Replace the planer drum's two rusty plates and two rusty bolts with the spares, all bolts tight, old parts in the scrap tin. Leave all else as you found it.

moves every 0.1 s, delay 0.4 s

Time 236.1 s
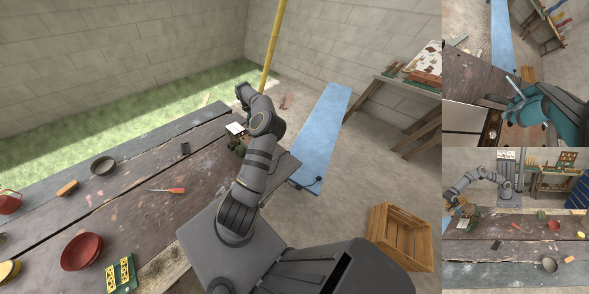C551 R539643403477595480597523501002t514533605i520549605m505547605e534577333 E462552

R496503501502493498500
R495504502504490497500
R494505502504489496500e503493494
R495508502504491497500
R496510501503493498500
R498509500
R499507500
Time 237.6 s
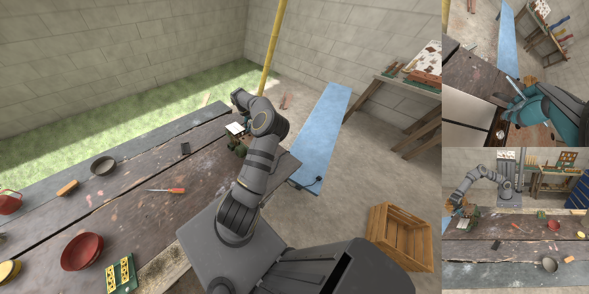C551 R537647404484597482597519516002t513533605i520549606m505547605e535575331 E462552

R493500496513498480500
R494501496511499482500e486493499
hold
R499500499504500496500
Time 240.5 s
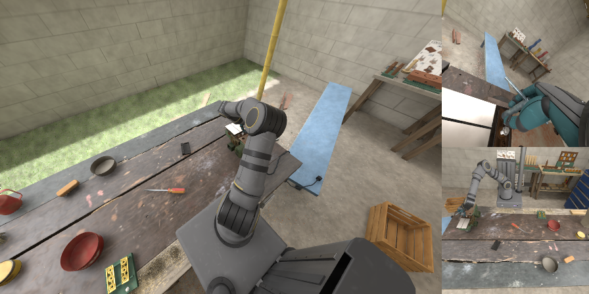C551 R535648401510599506598489518020t512524605i519557606m505556605e529566327 E462552

R501483499497500505500t500491500i501509500m500509500
R503473499496500507500t500487500i500512500m500512500
R503468498495500508500
R503472499495500507500
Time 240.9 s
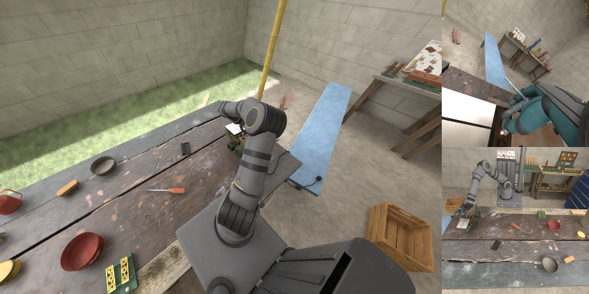C551 R535648401510599506598489518027t513520605i519559606m505559605e529566327 E462552

R501482499497500505500
R501491500
hold
hold
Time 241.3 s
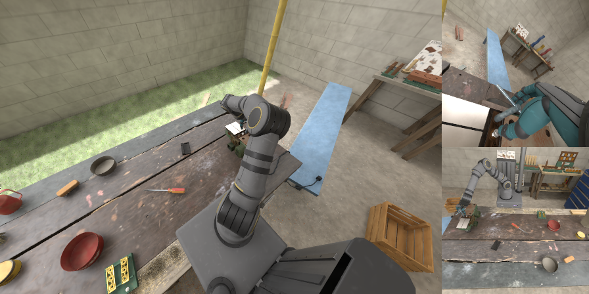C551 R536641401503600502598496518050t513508605i520571606m505571605e530564324 E462552

hold
hold
hold
hold
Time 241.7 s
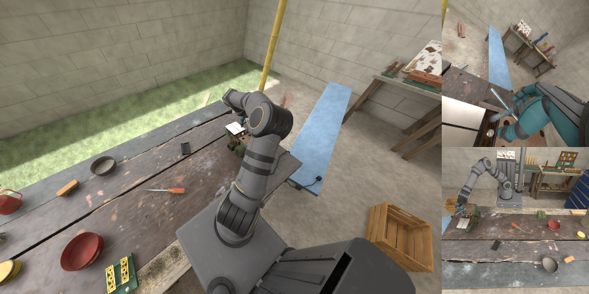C551 R536638401500600501598500518052t513507605i520572606m505571605e531563323 E462552

R501499501500479500500e508492486
R502499501500457500500
R502499501500438500500
R501499500500429500500e520481457
R500500501499426500500
R500500501500425500500e544505466
R500500502500424500500
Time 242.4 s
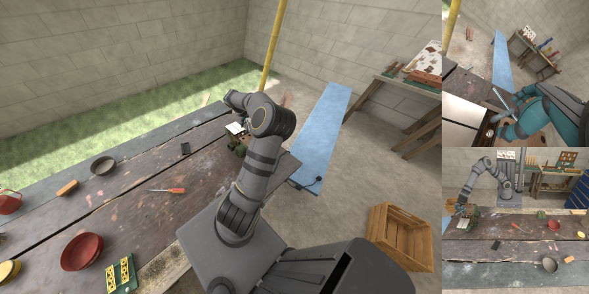C551 R536638401500600500595500533052t513507605i520572606m505571605e532561320 E462552

R501498503502425500500
R502496504503425501500
R502495505503425501500e571591500
R502496504503425502500
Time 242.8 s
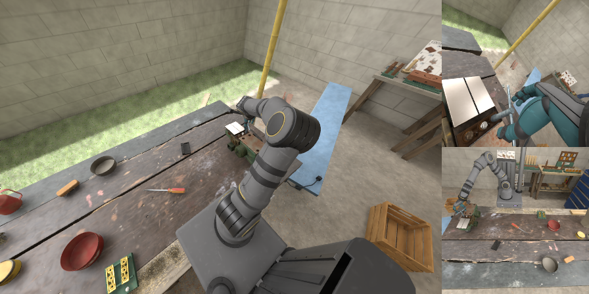C551 R536638401499600498548502588052t513507605i520572606m505571605e540557308 E462552

R501498503502424502500
R500500501501424502500
R497501501500427502500
R496501500500445502500
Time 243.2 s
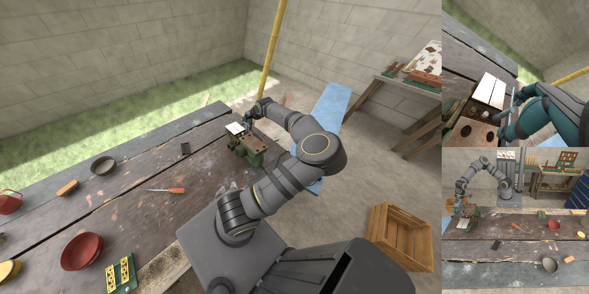C551 R536638402502600498472503596052t513507605i519572606m505571605e562574304 E462552

R496501500500471502500
R499500499500510500500e506499492
R501498499500544499500
R502495498500567499500
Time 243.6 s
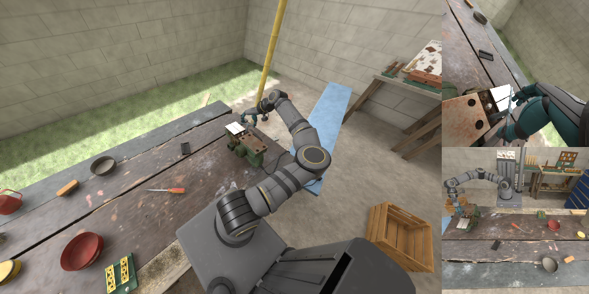C551 R537637403501600500413501549052t513507605i520572606m505571605e566595315 E462552

R500492497500578501500e506440446
R499492497501583502500e480418457
R498493497501584502500e449404473
R498494496502583501500e422405491
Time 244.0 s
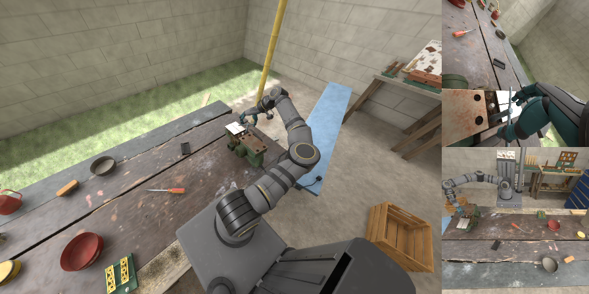C551 R537637403501600500408501540052t513507605i520572606m505571605e565596317 E462552

R498494496502582501500e411422506
R500493497503583500500e418449517
R501492499503584499500e436477528
R501492501503586498500e456499539
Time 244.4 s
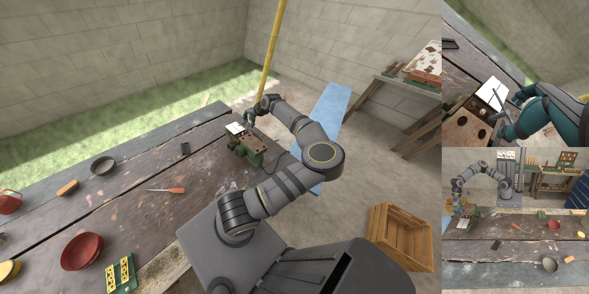C551 R537635402501600498468502595052t513507605i520572606m505571605e563575304 E462552

R499493501503586497500e469517549
R497496500501586497500e476530556
R496498499500586497500e478541560
R495501499499586498500e477552561
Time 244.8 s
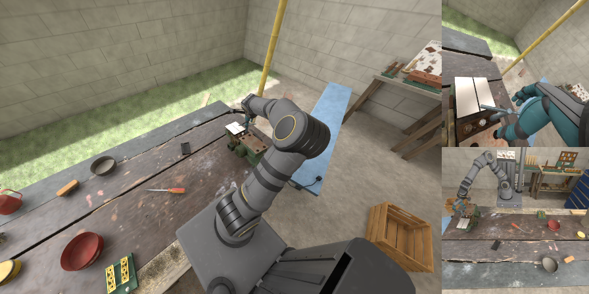C551 R536635401498600497550504586052t513507605i520572606m505571605e540556307 E462552

R495504499498583498500e476560558
R495510499498563498500
R496514498498536498500
R498513498499496499500
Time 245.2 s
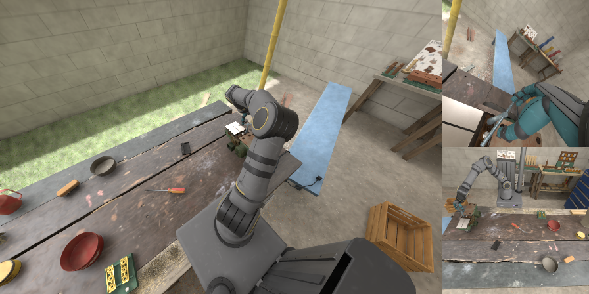C551 R537633401498600501599502515052t513507605i520572606m505571605e532562322 E462552

R500508499500460499500
R502503499500435500500e518453459
R502500499500422500500
R501499498499417499500e521453443
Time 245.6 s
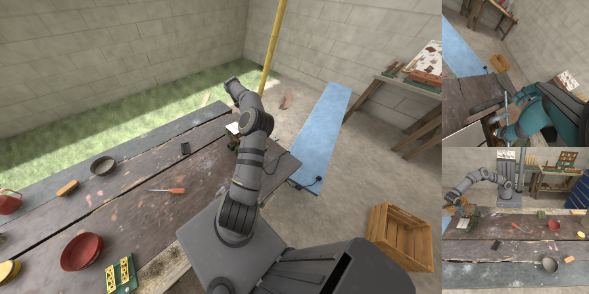C551 R536635401500600501584501446052t513507605i520572606m505571605e526578336 E462552

R500499499499415499500
R500500499499415499500
R500501500500415500500e527482451
R500501500500417500500
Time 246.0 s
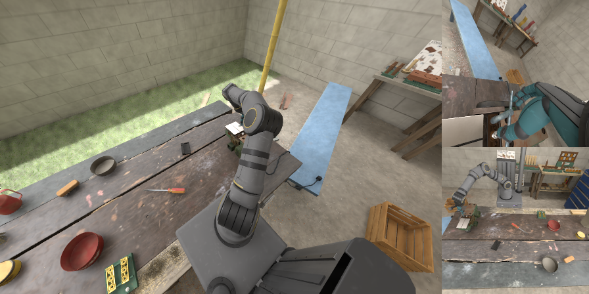C551 R536637402499600501600501492052t513507605i520572606m505571605e530567328 E462552

R500500501501419500500e564522467
R501498503502421500500
R502495505503422501500
R503493506503422502500
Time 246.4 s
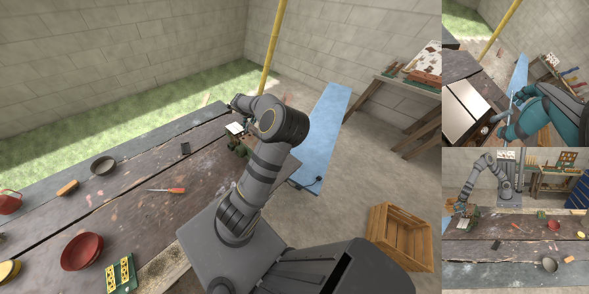C551 R537637401500600499569501572052t513507605i520572606m505571605e536557312 E462552

R503494505502419502500
R502497503501417503500e523587538
R500500502500415503500
R498502500500427503500
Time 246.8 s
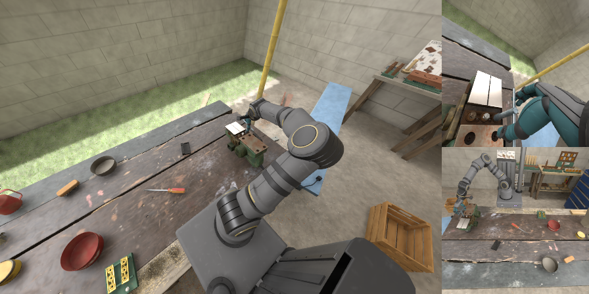C551 R536639401502600497492503600052t513507605i520572606m505571605e556566304 E462552

R496503499500450503500
hold
hold
hold
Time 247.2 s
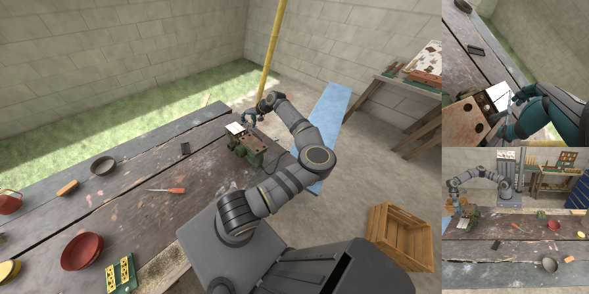C551 R537636403503600500421502561052t513507605i520572606m505571605e567592312 E462552

hold
hold
hold
R501499500500525499500
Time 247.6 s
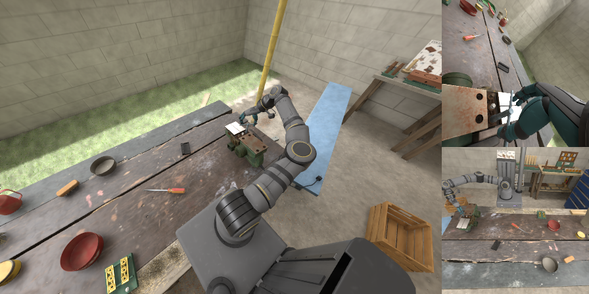C551 R536637403500600501403500523052t513507605i520572606m505571605e562598322 E462552

R502498500500550499500e523479458
R502495499500571500500
R501493497501580501500
R499491497501583502500e480418456
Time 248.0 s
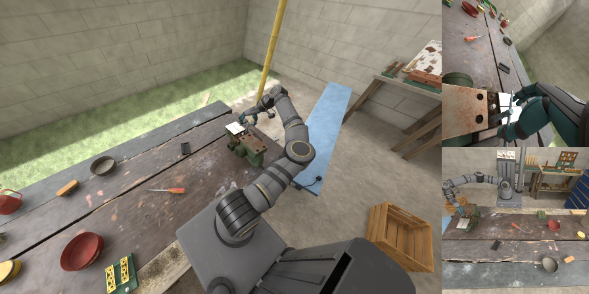C551 R536637403500600500402500522052t513507605i520572606m505571605e562598322 E462552

R498492496502584502500e449404473
R498494496502583502500e423407491
R498495496502582501500e411424506
R500494497503583500500e418450518
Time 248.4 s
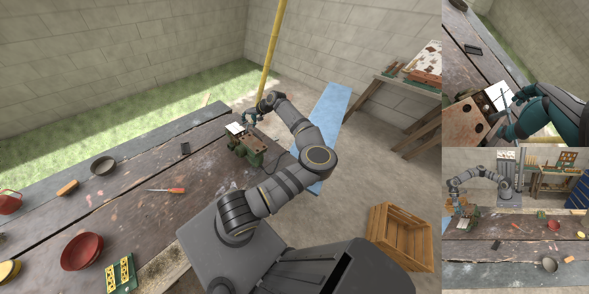C551 R537636403502600499439502579052t513507605i520572606m505571605e567589309 E462552

R500492499503584499500e436477528
R501492500503586498500e456499539
R499493501503586497500e470517549
R498496501501586497500e477531557
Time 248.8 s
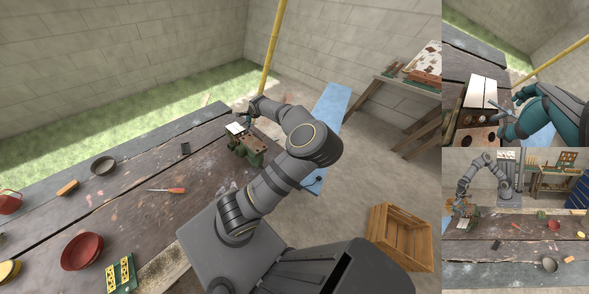C551 R536635401500600497520503598052t513507605i520572606m505571605e551562304 E462552

R496498500500586498500e478542561
R495501499499586498500e477552561
R495505498498583498500e476560558
R495510498498563499500
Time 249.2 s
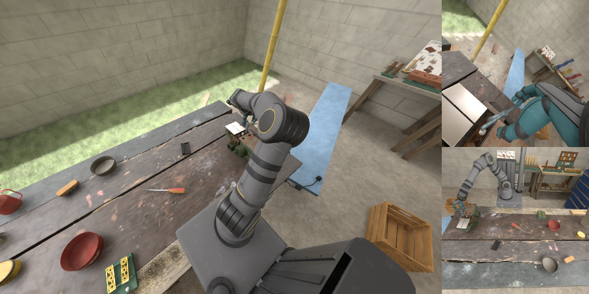C551 R537633401498600500588502547052t513507605i520572606m505571605e534557313 E462552

R496515498498536499500
R497513498499496499500
R499508499499460499500e511472477
R501503499500435499500e518454459
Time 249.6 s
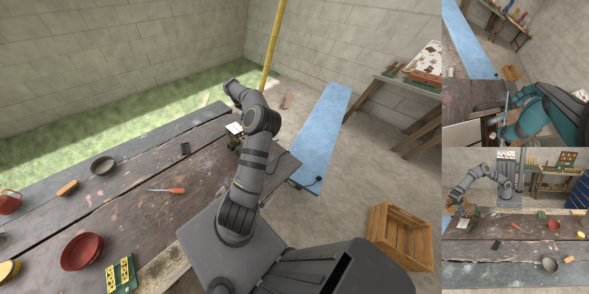C551 R536633402499600502592502462052t513507605i520572606m505571605e528570331 E462552

R502500499500422500500
R502500499499417499500
R501500499499415499500e518459442
R500500499499414499500
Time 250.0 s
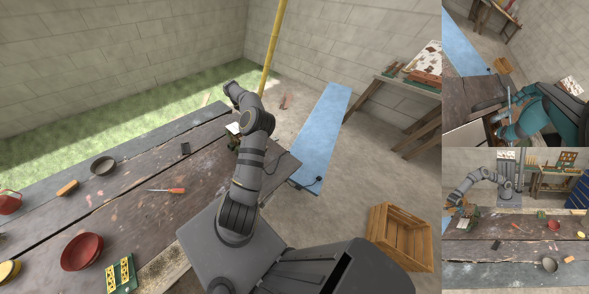C551 R536637401500600501593500463052t513507605i520572606m505571605e527575335 E462552

R500500499500414500500e528482450
R499500500500416500500
R500500501501419500500e563522467
R501498503502421500500
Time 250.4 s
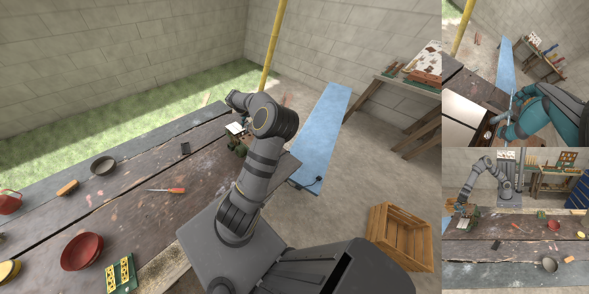C551 R537637402500600500589500546052t513507605i520572606m505571605e533561319 E462552

R502495505503423501500
R503494505503422502500
R503494505502420502500
R502497503501417502500e524588538
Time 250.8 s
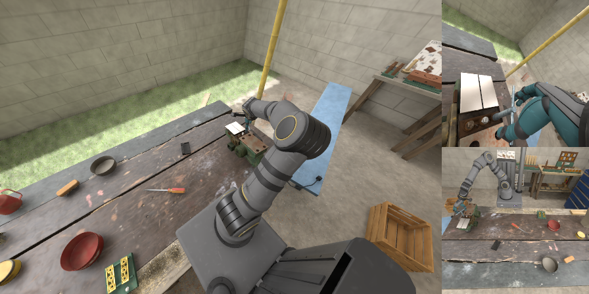C551 R536638401500600497522503598052t513507605i520572606m505571605e543558307 E462552

R500500502500415503500
R498502500500427503500
R497503499499450503500
R497502499499487502500
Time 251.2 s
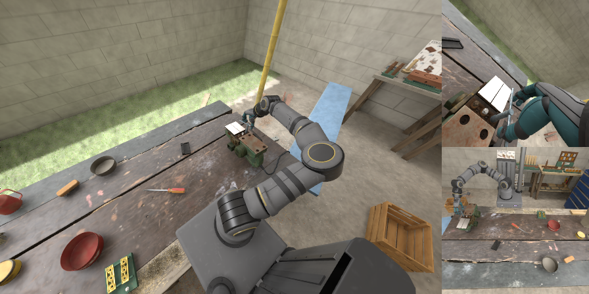C551 R536637403503600499445502583052t513507605i520572606m505572605e565580305 E462552

R499500499499526501500
R501497499500557500500e521471453
R501494498500574500500
R500492497501582501500
